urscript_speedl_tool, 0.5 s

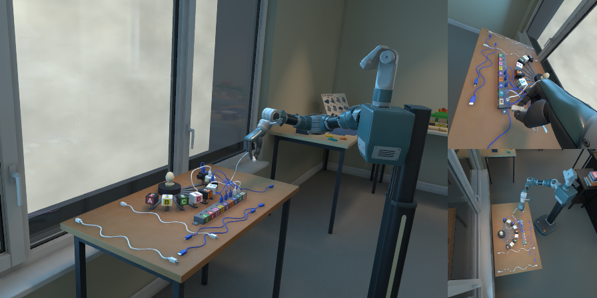R 177 516 1796, 4 99 -11, -88 -2 -47, 1, tips 17 35 125, 16 57 126, 7 45 62, -10 43 56, -22 42 51. Base. Camera 714, 2 26 96, 100 -7 0

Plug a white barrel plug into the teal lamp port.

speedl(in_tool([-0.051, 0.237, 0.019, 0.00, -0.94, -0.05]), a=5)
rq_move(254)
set_thumb([0.003, 0.023, -0.010])
set_index([0.004, -0.021, -0.010])
set_middle([0.000, 0.000, 0.000])
set_ring([0.000, 0.000, 0.000])
set_little([0.000, 0.000, 0.000])
set_base([0.000, 0.000, 0.000])
